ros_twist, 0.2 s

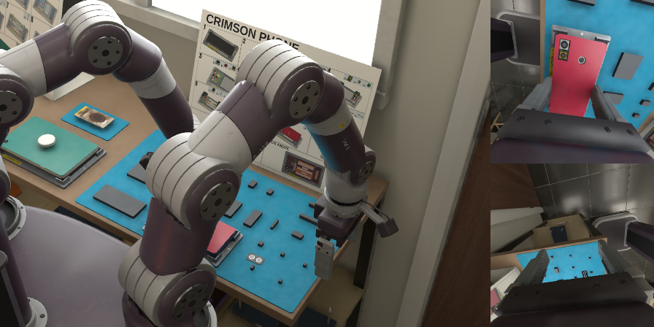R 396 -301 102, 1 0 -100, -100 1 -1, 94. L 370 -3 38, 0 0 -100, 100 -3 0, 75. Base. Camera -397 -586 1066, 63 38 -67, 52 -85 1

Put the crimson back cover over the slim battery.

right_twist: {linear: {x: 0.000, y: 0.000, z: 0.000}, angular: {x: 0.00, y: 0.00, z: 0.00}}
right_gripper: {position: 0.094}
left_twist: {linear: {x: -0.001, y: -0.002, z: -0.001}, angular: {x: 0.01, y: 0.01, z: 0.00}}
left_gripper: {position: 0.090}
cmd_vel: {linear: {x: 0.000, y: 0.000}, angular: {z: 0.00}}
